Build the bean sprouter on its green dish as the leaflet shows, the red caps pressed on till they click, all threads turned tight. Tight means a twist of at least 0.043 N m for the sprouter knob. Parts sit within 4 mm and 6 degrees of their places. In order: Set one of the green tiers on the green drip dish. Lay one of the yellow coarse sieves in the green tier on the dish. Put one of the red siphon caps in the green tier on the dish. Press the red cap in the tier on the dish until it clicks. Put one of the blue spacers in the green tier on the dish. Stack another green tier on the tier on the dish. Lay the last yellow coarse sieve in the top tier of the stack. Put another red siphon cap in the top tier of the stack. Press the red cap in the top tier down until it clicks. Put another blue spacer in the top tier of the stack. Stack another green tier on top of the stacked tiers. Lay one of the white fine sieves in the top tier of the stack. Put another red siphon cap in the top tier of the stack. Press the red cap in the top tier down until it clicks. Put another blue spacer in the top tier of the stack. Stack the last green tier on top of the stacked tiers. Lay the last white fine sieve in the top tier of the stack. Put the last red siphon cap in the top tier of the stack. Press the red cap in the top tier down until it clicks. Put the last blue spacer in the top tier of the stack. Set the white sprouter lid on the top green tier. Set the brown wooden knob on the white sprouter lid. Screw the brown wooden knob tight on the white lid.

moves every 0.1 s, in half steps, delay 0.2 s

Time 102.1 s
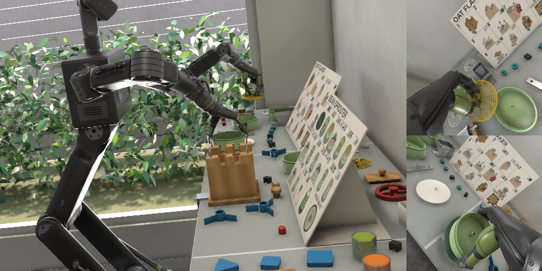C515 R507623700500600500596500528096t516484620i521610621m504608625r488605622l472603603e456545628 L543608819500600500403500523010t515467624i524442626m506444625r490457556l478458551e454592845

hold
R498508496 Lt503486496
hold
hold
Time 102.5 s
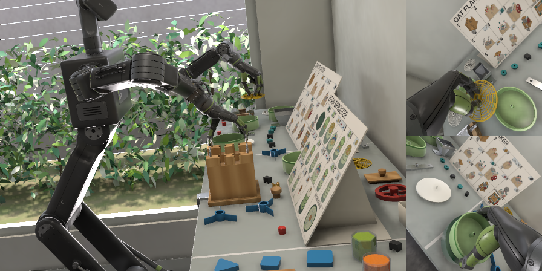C515 R507626700501600500596499529096t515484620i522609622m504608625r488605622l472603603e456547628 L542608819500600500403500523010t515467624i524442626m506444625r490457556l478458551e454592844

R498504499499500502500t498505501i499496501m501495501r501497501l501499501
Rt499502500i500499500m500498500r500499500l500500501
Rt500499499i500501499m500501499r500501500l500501499
Rt500497499i500504498m500503498r500503499l500502498
